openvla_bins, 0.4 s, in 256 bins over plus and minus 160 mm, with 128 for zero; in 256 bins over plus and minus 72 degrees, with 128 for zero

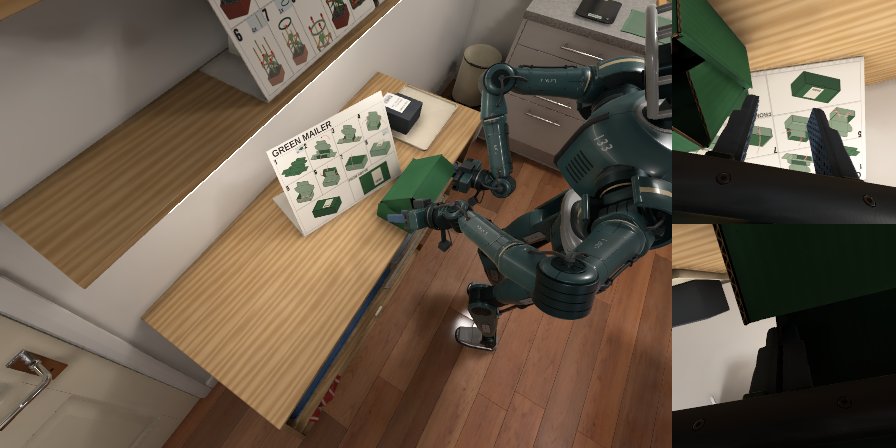R 333 -186 1197, -79 -35 49, -58 68 -45, 2. L 176 -22 1036, -56 -2 83, -81 23 -54, 44. Base. Camera 1863, 0 -53 -85

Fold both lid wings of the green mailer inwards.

128 128 128 128 128 128 0 131 109 116 99 150 145 121 128 128 128
